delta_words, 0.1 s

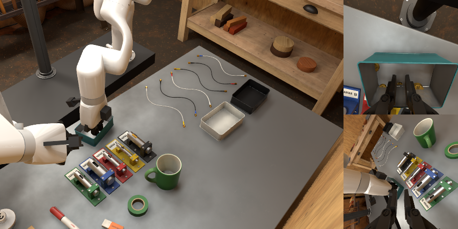R -206 725 548, 54 61 58, 13 62 -78, 14. L -182 881 733, 0 100 0, 42 0 91, 17. Camera 1736, 7 73 68, 100 -9 0

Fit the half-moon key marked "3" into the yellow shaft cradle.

R right 0 L right 1 up 2 near 2 tipaway 0 open 5
